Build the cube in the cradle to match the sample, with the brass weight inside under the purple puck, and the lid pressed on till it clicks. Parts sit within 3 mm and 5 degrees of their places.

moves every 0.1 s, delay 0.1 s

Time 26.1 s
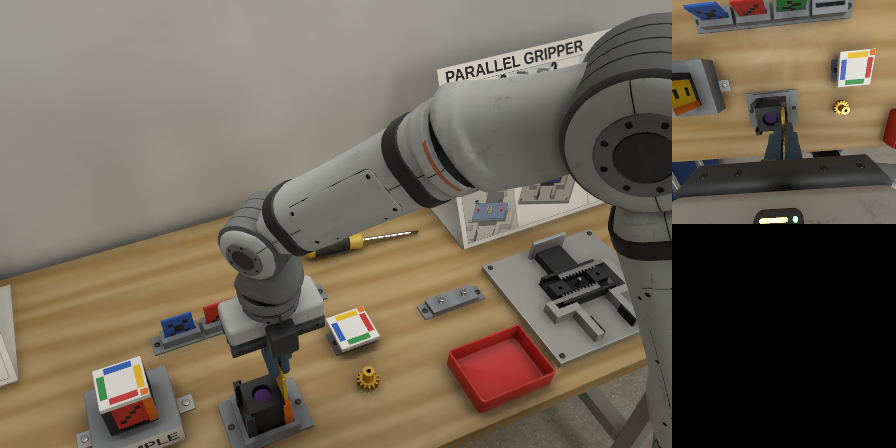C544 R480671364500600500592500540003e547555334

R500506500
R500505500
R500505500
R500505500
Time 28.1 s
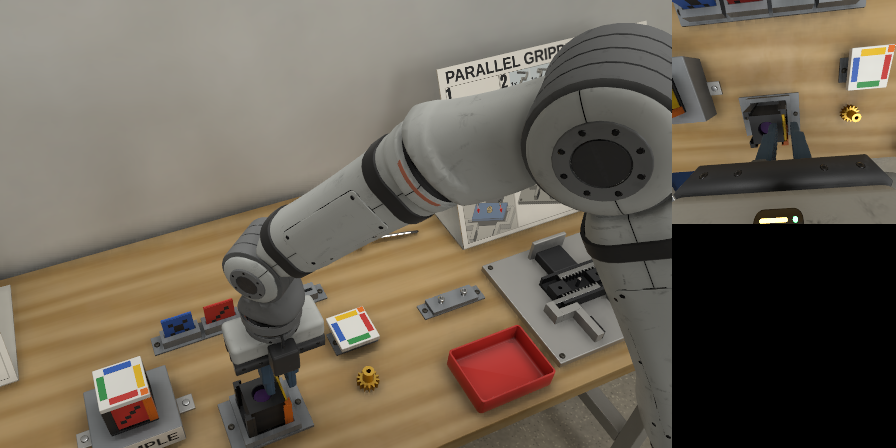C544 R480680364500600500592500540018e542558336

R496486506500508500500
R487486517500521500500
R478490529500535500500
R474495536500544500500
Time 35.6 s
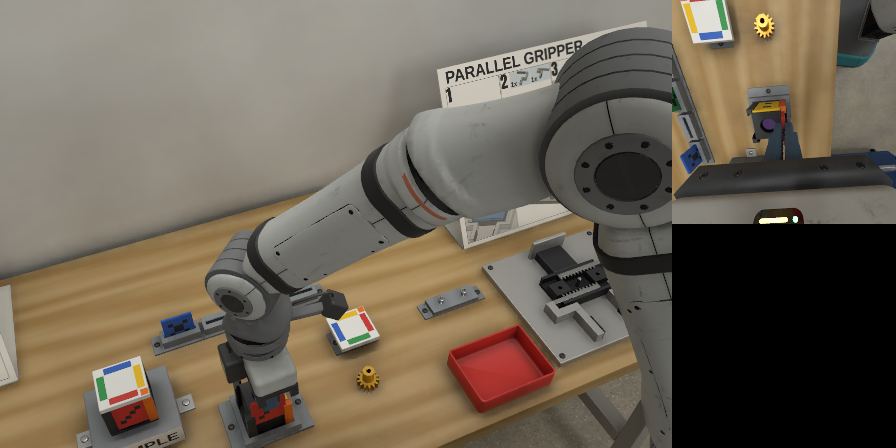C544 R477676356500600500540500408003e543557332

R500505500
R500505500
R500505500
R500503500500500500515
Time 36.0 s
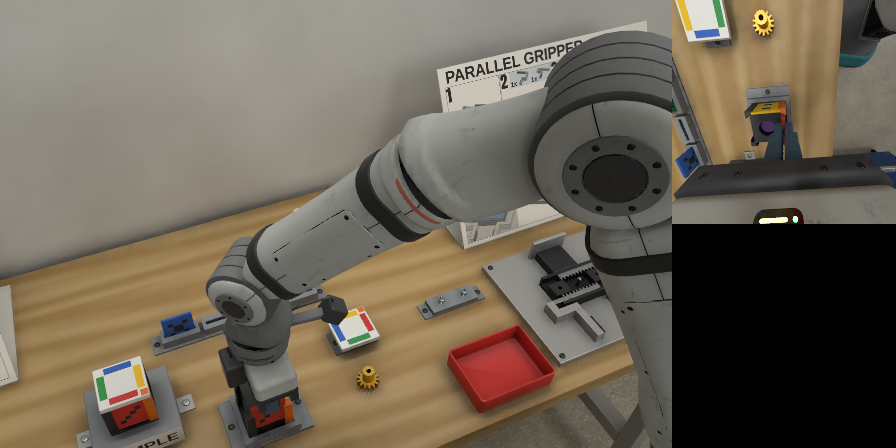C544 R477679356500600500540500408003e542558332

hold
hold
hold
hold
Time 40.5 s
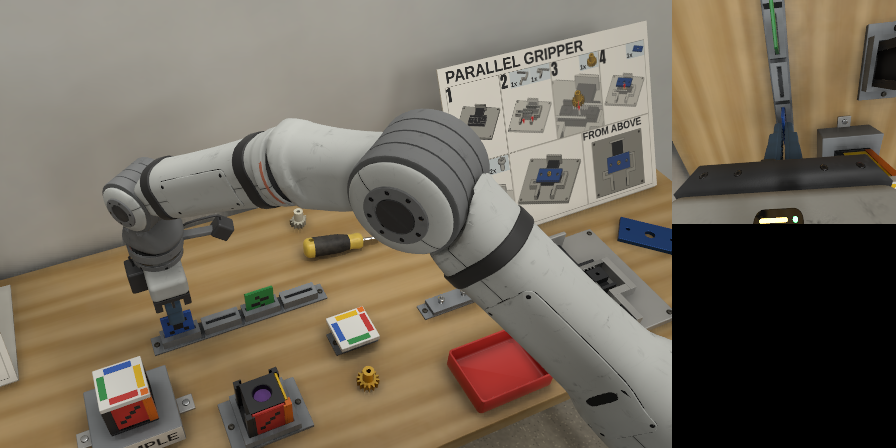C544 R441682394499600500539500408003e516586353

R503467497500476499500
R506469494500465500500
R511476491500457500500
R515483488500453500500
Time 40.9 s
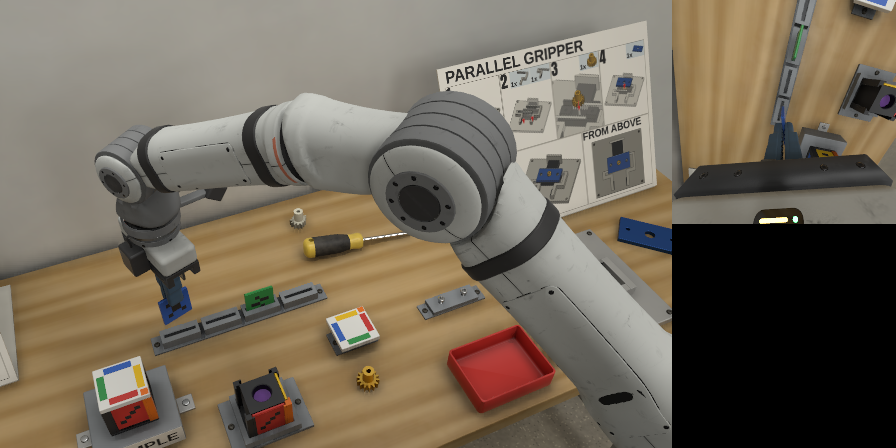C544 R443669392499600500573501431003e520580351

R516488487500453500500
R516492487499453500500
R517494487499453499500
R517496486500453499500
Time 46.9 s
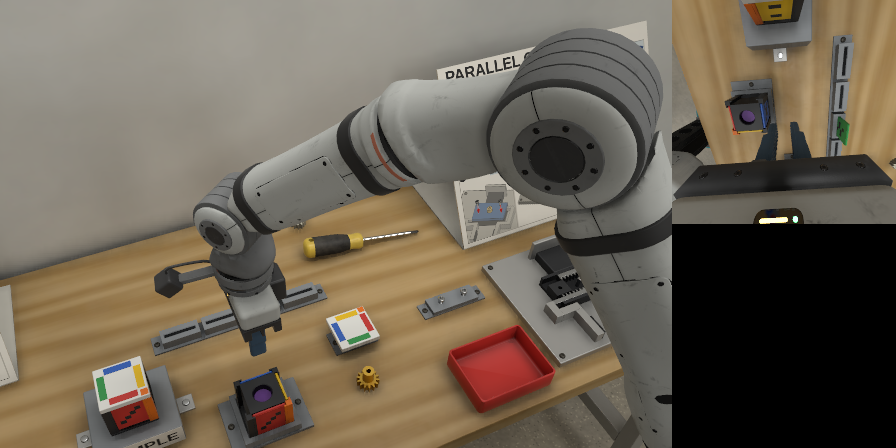C544 R472674379500600500459500591018e538562341

R495502556500501500500
R496505552
R497507537
R498509521
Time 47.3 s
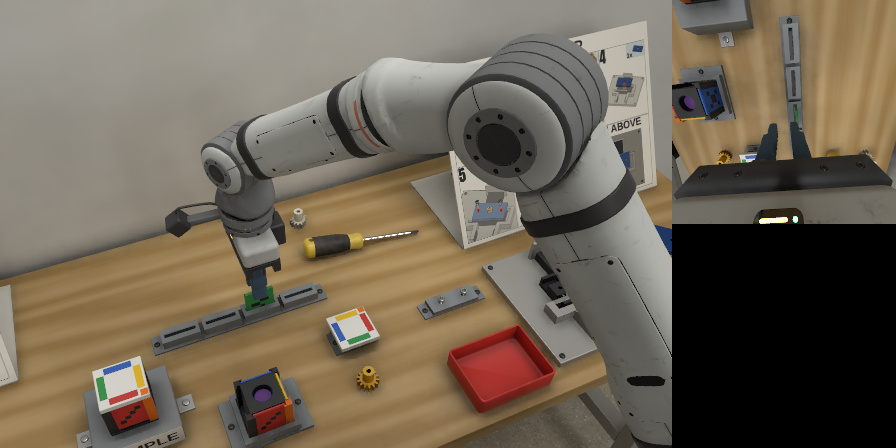C544 R470675402500600499461501592018e535569353

R499508509
R500505503
R500502500
hold
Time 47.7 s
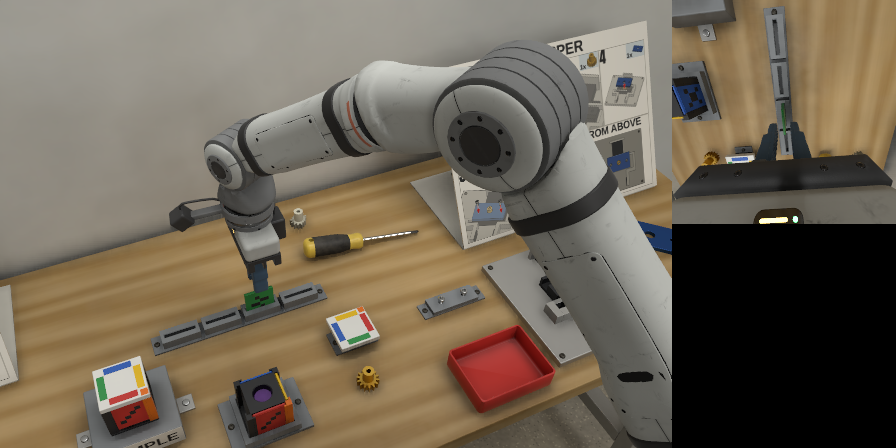C544 R470678406500600499461501592018e533572357

hold
hold
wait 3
R500508499
R500515498
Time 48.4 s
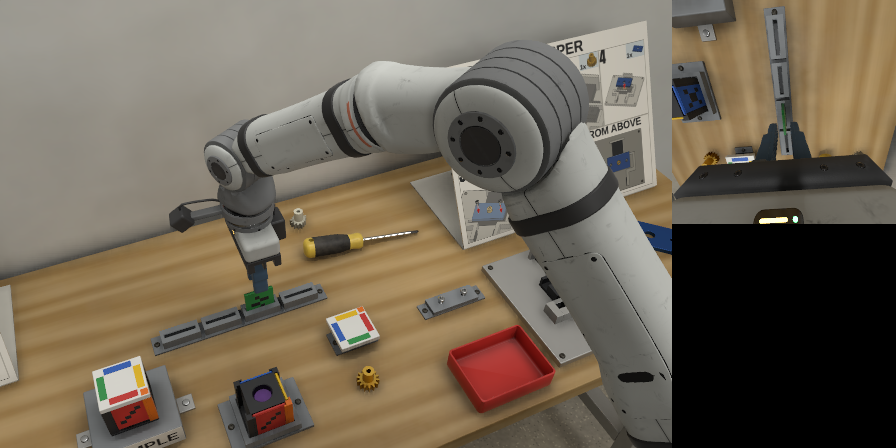C544 R470678406500600500461500592018e533572357

R500515499
R500510500
hold
hold
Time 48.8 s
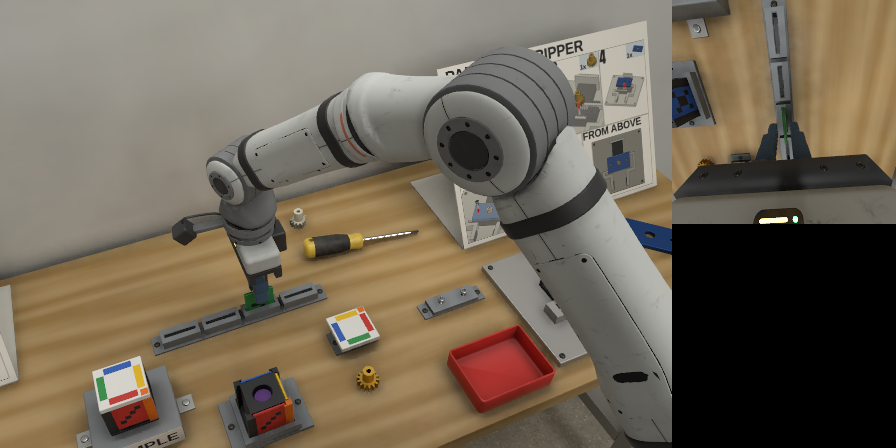C544 R470684406500600500461501592018e531574358

R500500500500500500482
hold
hold
hold
hold
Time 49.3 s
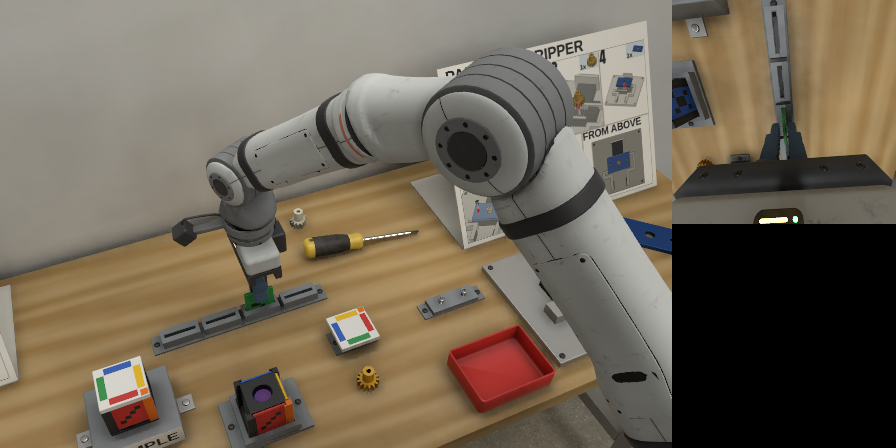C544 R470684406500600500461501592006e531574358

hold
hold
hold
R500492499
R500482499500501500500
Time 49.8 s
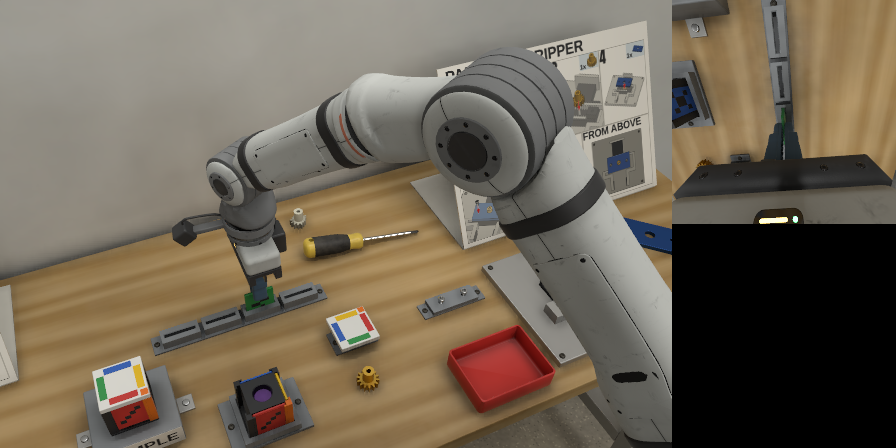C544 R470684406500600500461500592003e531574358

R500468495501509500500
R500459489500519500500
R500462475500530500500
R500472462500539500500
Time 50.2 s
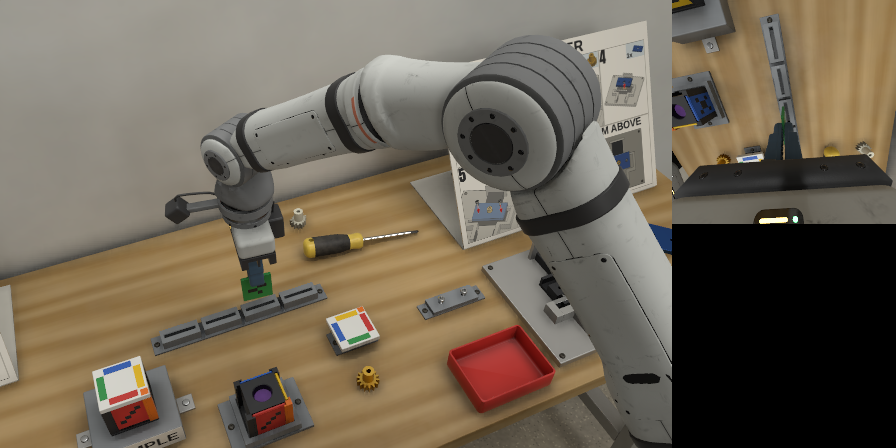C544 R470672403500600500474500597003e535569354

R501485455500544499500
R501493454500545499500
R501498454500545500500
R500500453500544500500
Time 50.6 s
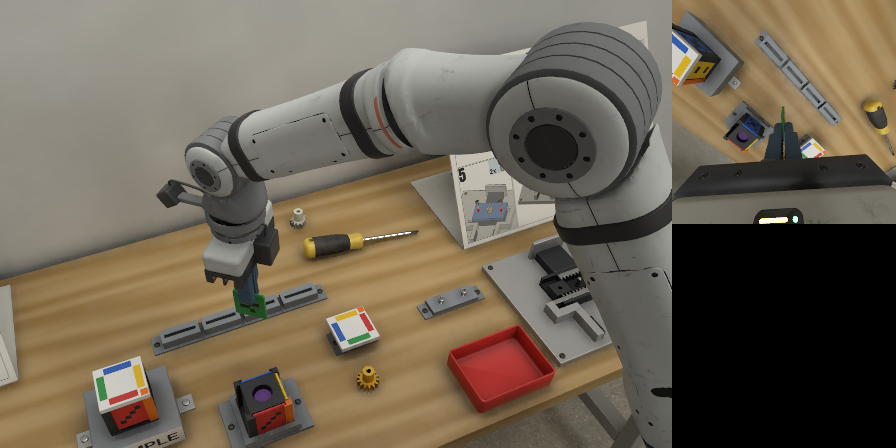C544 R469664385500600501535499594003e540562343

R501502451500543500500
R501505453500539500500
R501508464499529500500
R500509479499517500500
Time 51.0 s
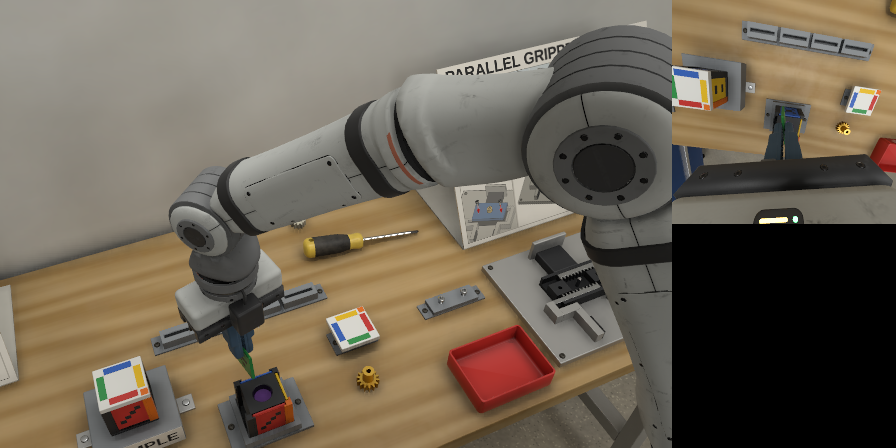C544 R469665365500600501584499555003e542558334

R500509491499508500500
R500506497
R500503500
hold
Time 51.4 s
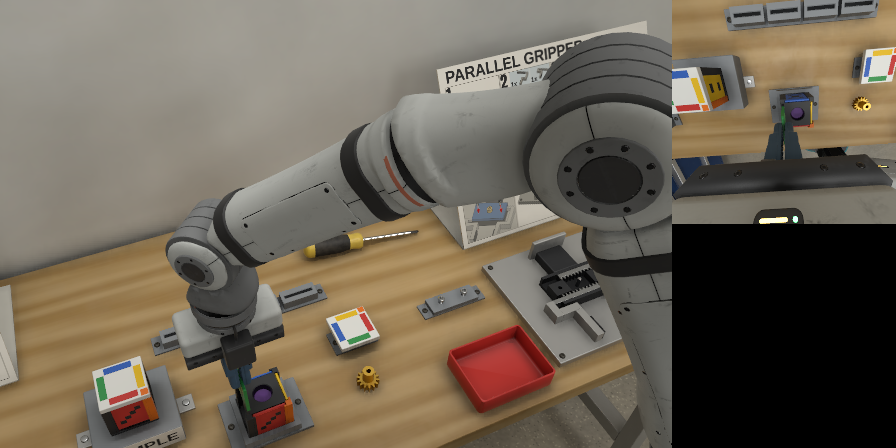C544 R469668359500600500591500540003e541558332

hold
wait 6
R500501500
R500503500501500500500
R500504500
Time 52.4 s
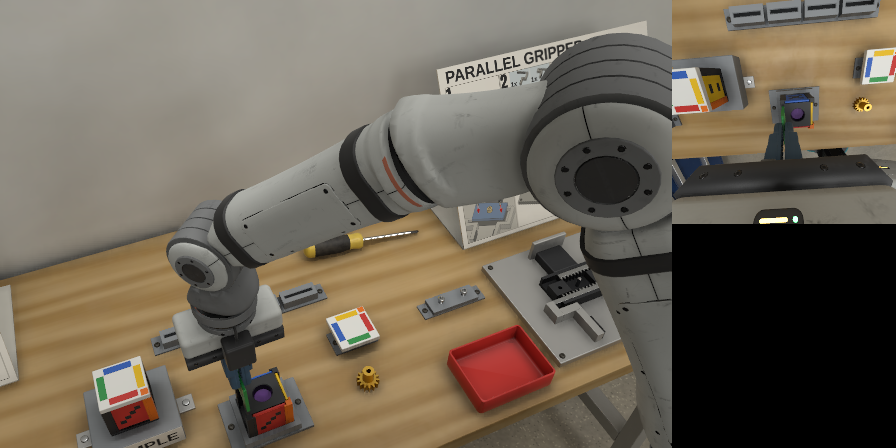C544 R469669359500600500591500541003e541558332

R500504499
R500505500
R500505500
R500505500
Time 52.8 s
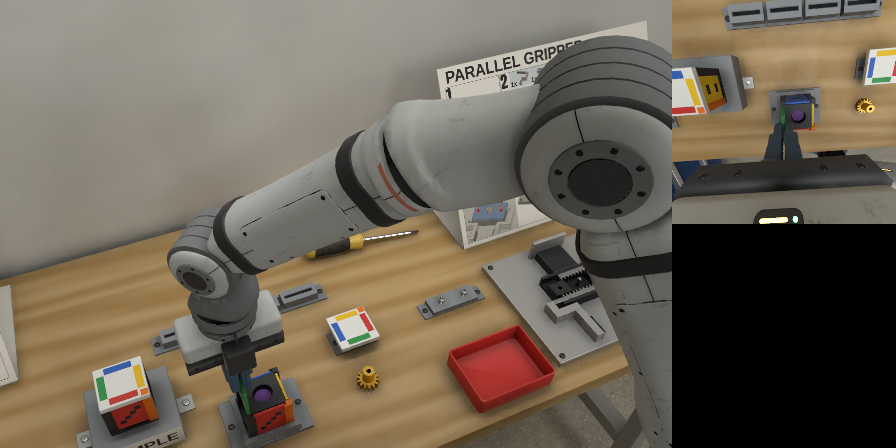C544 R469671359500600501591500541003e540559332

R500505500
R500505500
R500505500
R500505500
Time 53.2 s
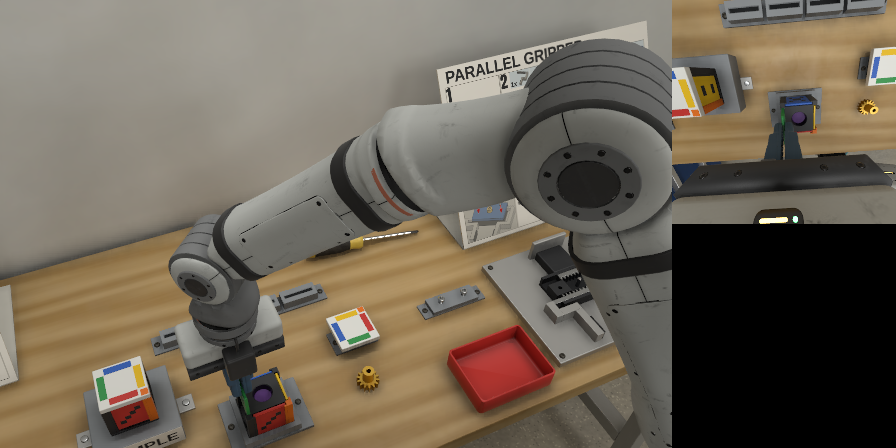C544 R469673359500600501591500541003e539559333

R500505500
R500505500
R500505500
R501505500
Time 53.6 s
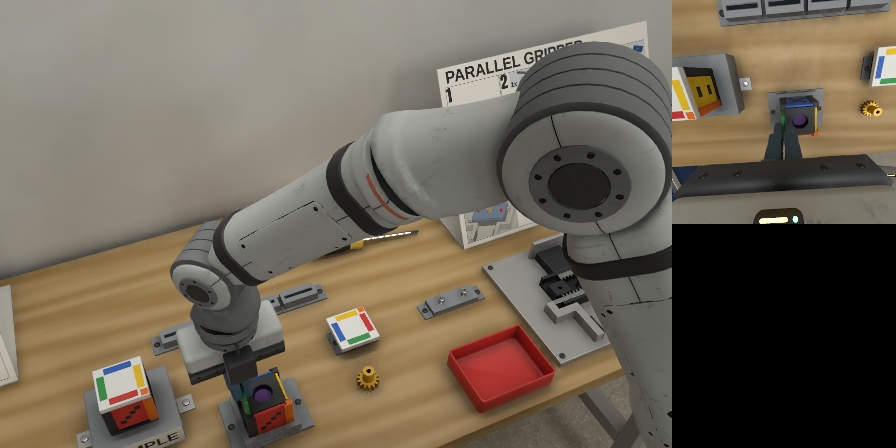C544 R469676359500600501591500541003e538560333

R501505500
R500505500
R500505500
R500505500
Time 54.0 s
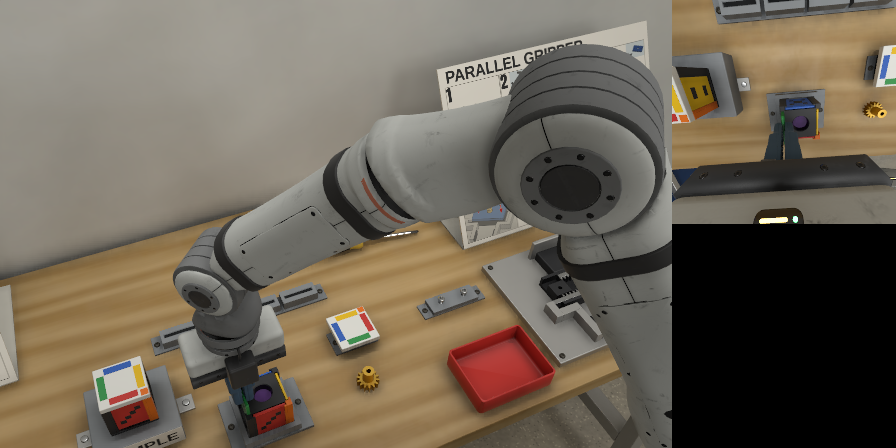C544 R469678359500600500591500541003e537561334

R501504500
R500503500500500500515
R500502500
hold
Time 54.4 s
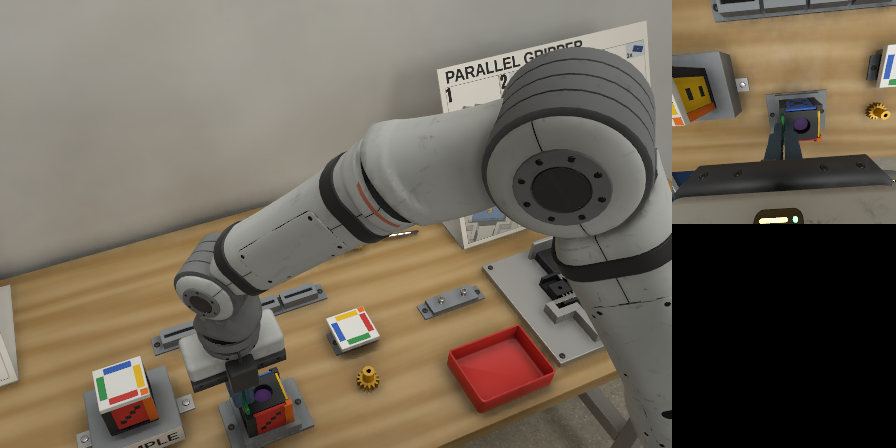C544 R469680359500600500591500541003e536561334

hold
hold
hold
hold
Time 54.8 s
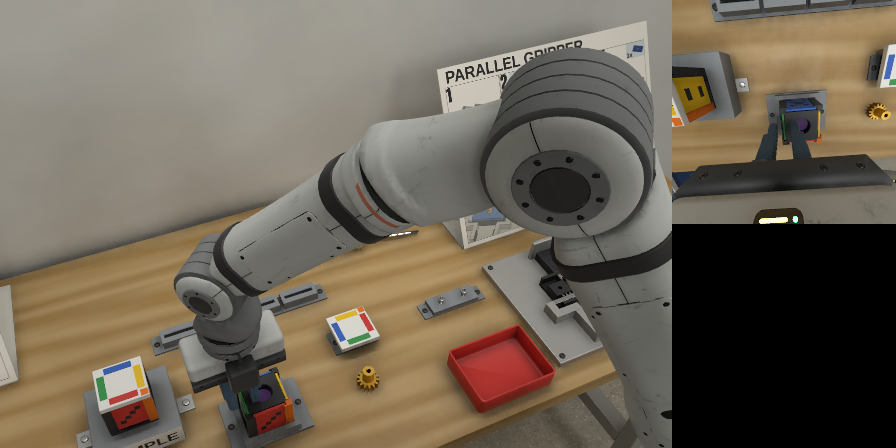C544 R469680359500600500591500541018e535562334

hold
R502493501500500500540
R505487504500500500540
R516485516500501500540
R528488529500501500540
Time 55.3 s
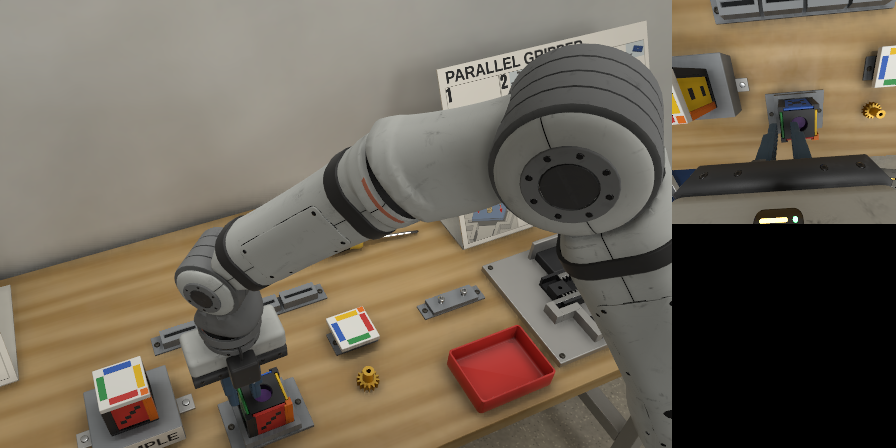C544 R470677360500600501591500541021e537560334

R537493539500500500540
R541497542500500500539
R542500543
R542503542500501500500
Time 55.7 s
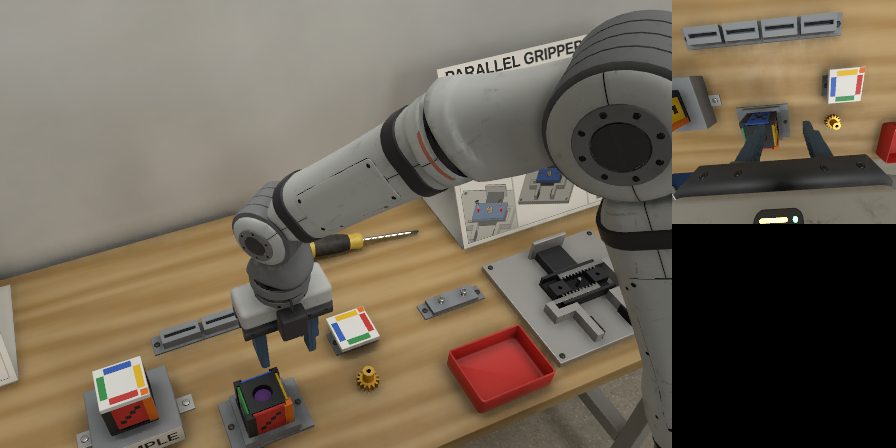C544 R485674375500600500592500540057e547556338

R539511539
R534519534
R522522523
R510519510
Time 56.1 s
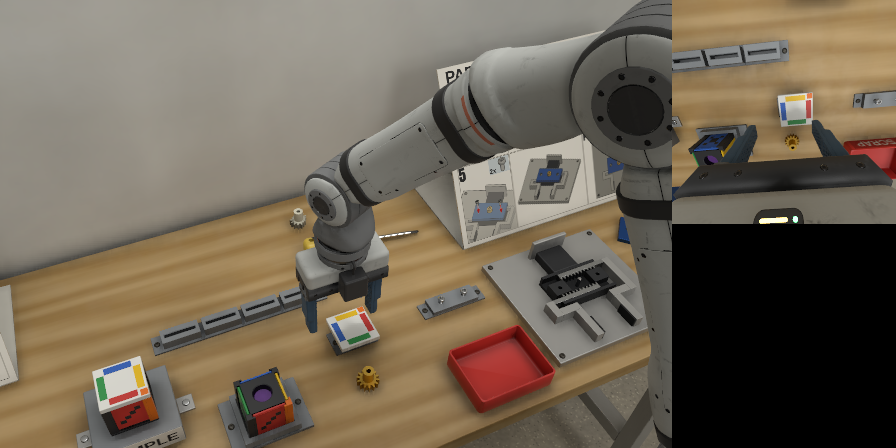C544 R502678391499600500592501539078e553556346

R502513502
R500507500
hold
hold
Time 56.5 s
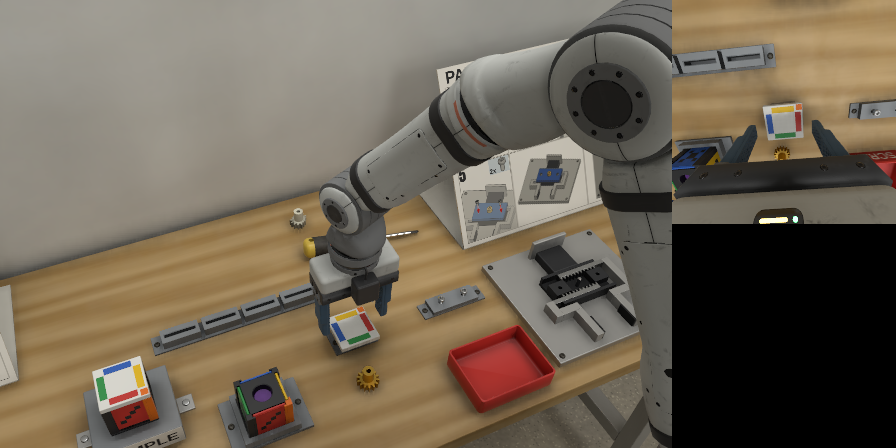C544 R505684394500600500592500539078e551558349

R500500500
hold
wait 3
R500508500
R500515500
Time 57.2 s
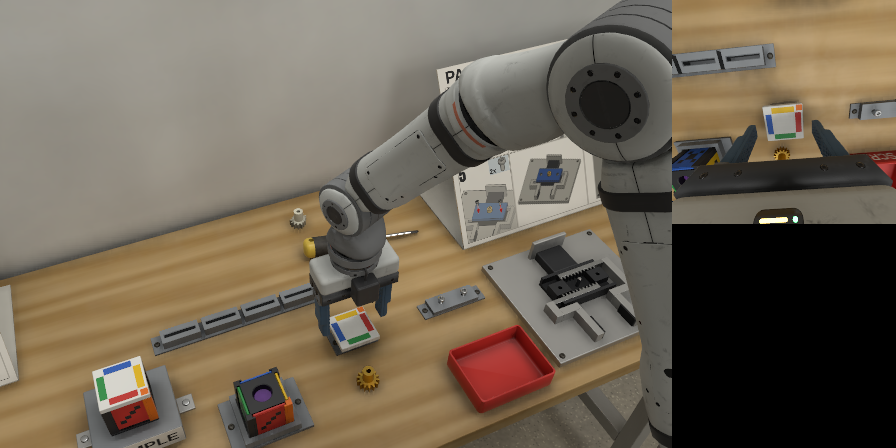C544 R504685394500600500592500539078e551558349

R500514500
R501509499500499500500
R501504499
hold
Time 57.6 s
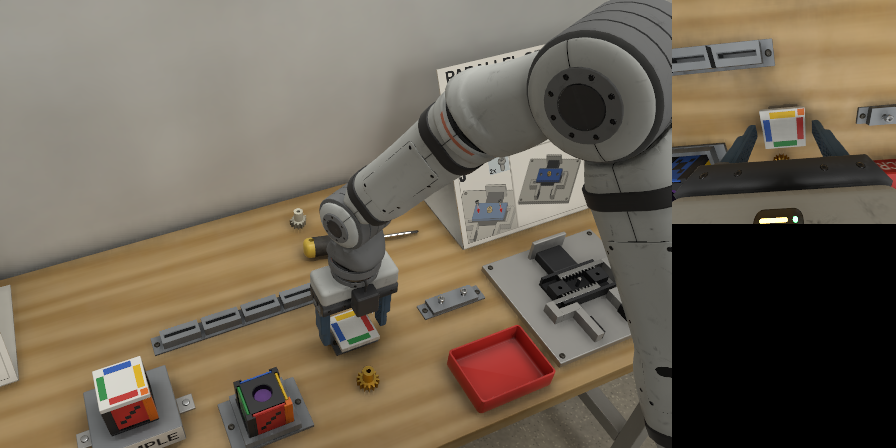C544 R505690393500600500592500540078e548561352

hold
R500500500500500500468
hold
hold
hold
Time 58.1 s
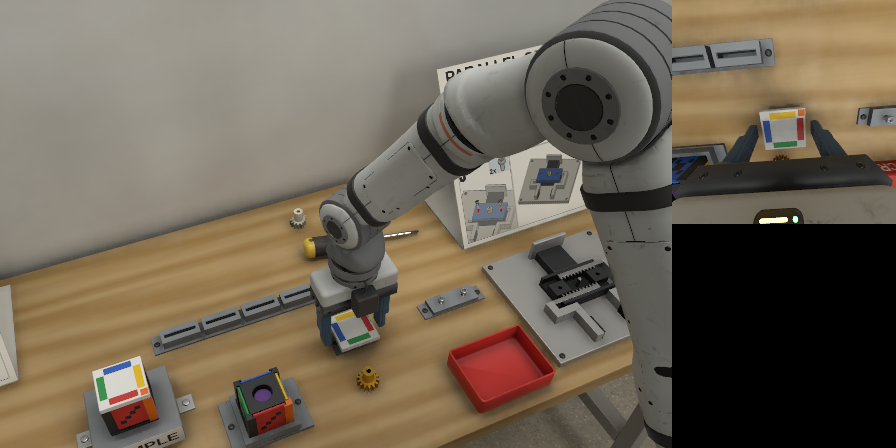C544 R505690394500600500592500540070e548561352

hold
hold
hold
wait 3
R500492500
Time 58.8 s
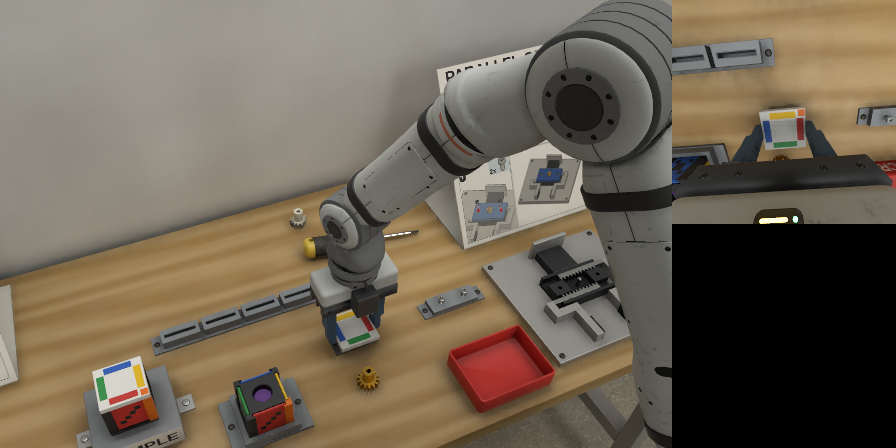C544 R505690394500600500592500540059e548561352

R499483499500502500500
R496471495500512500500
R491463490500524500500
R483467481500534500500
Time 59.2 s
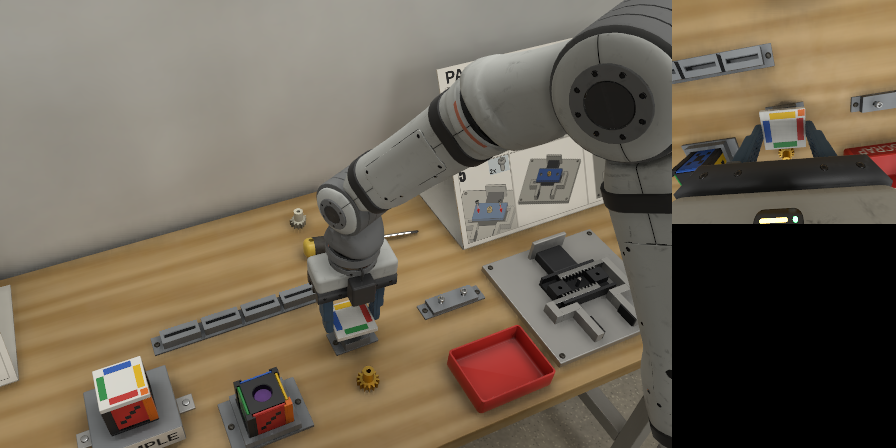C544 R503681392500600500596500528059e551558349

R476477473500540500500
R472488469500542500500
R472494469500542500500
R472498469499543500500
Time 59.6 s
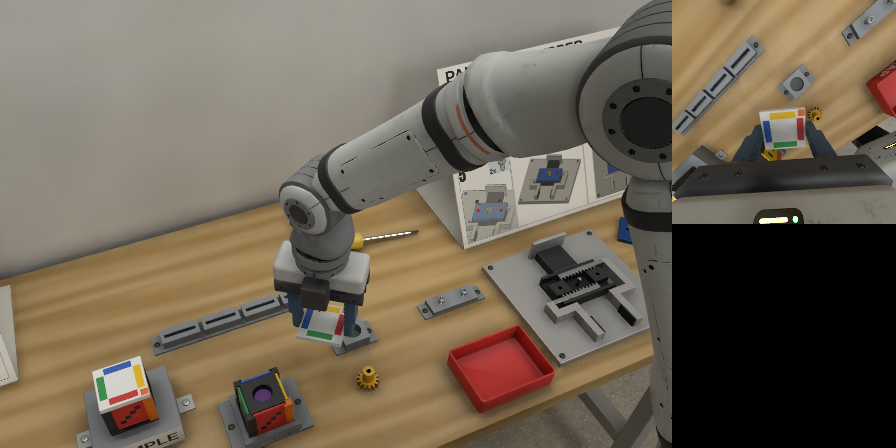C544 R493672381500600501595500470059e552555340

R472501468500543500500
R470503467500541500500
R471505467500538501500
R478508476500528501500
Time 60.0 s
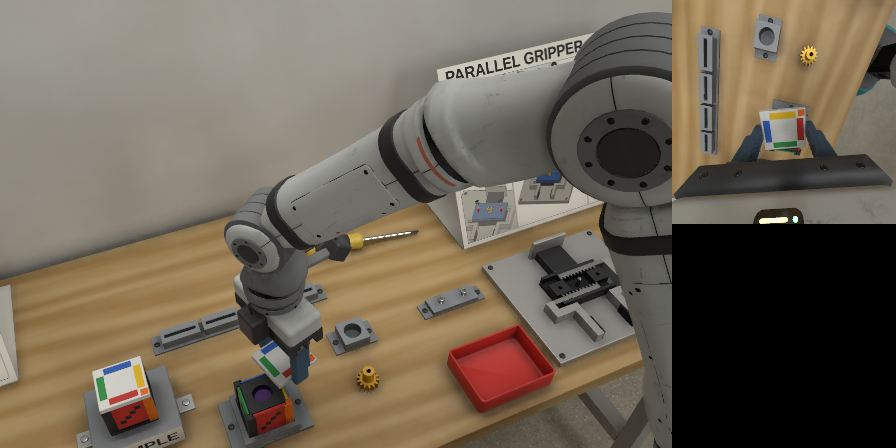C544 R480673367501600500560500420059e546556336

R487510485500517500500
R494508494500508500500
R498506498
hold
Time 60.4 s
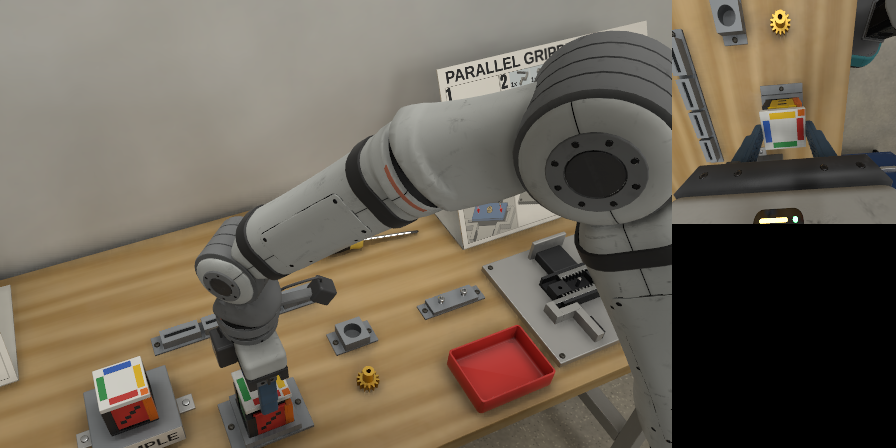C544 R474677361500600500540500408059e541559334

hold
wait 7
R500501500
R500503501
R500504501500501501500
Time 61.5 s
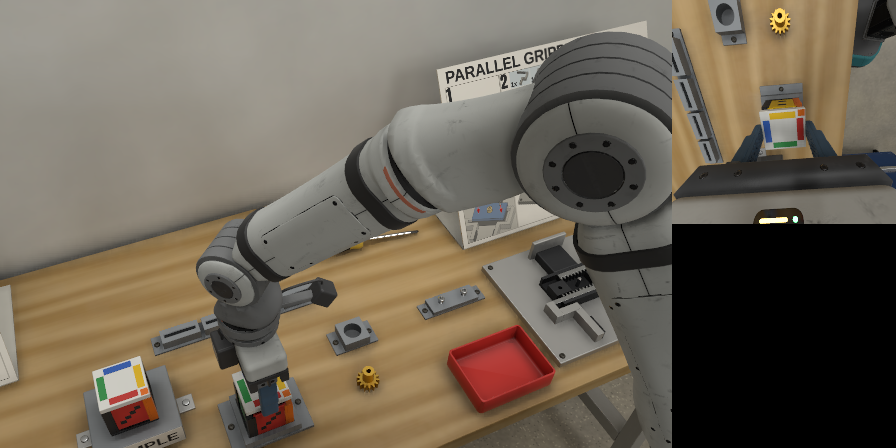C544 R475677361500600500540500409059e540559334

R500504500
R501505500500500500500
R500506500
R500505500
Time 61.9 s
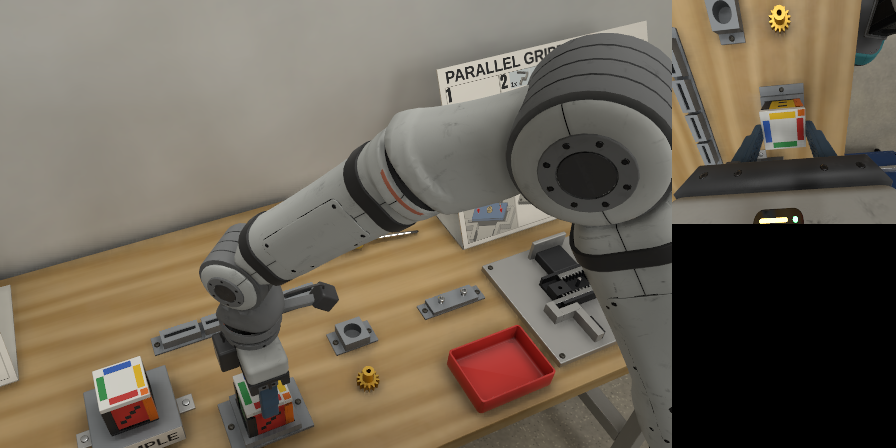C544 R475679362500600500540500408059e539560335

R500505500
R501507500
R501509500
R501511500
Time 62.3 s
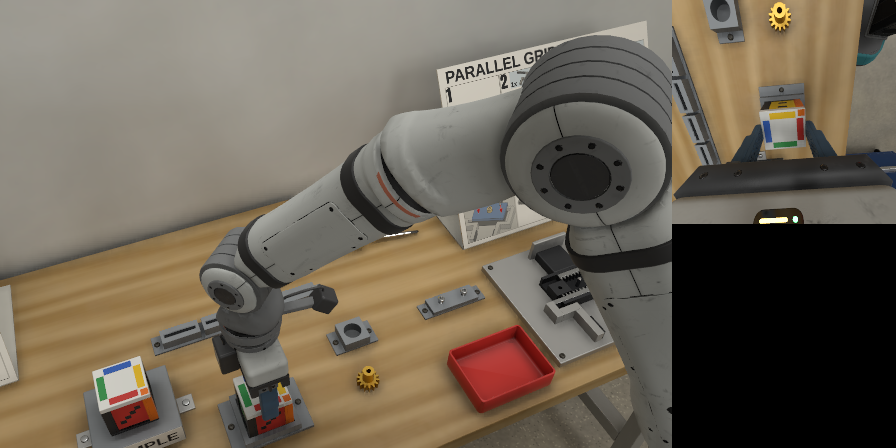C544 R474680362499600500540500408059e539560335

R501513500
R500500500500500500500
hold
hold
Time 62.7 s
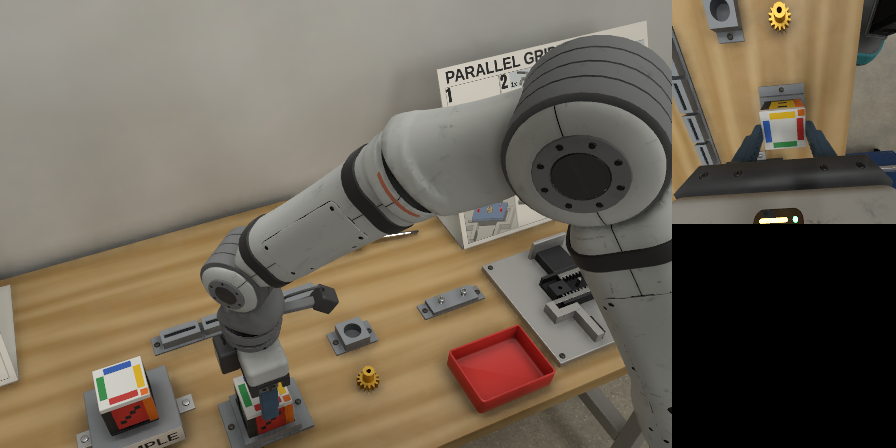C544 R474680362499600500540500408059e539560335

hold
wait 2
R501499500500500499500
R501497500
hold
